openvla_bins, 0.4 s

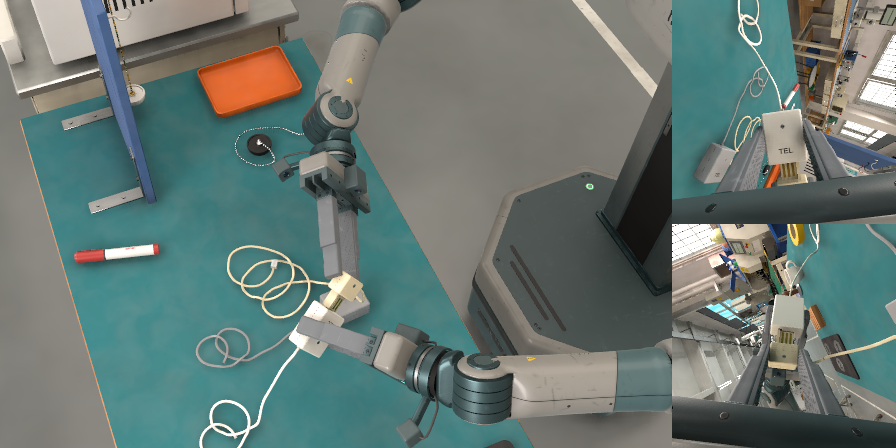R 9 71 1264, 7 89 -45, 50 36 78, 39. L -24 151 1248, -78 -19 59, -50 -38 -78, 49. Camera 1254, 1 -57 -82

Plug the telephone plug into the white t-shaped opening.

124 134 128 128 128 128 58 128 128 128 128 128 128 78
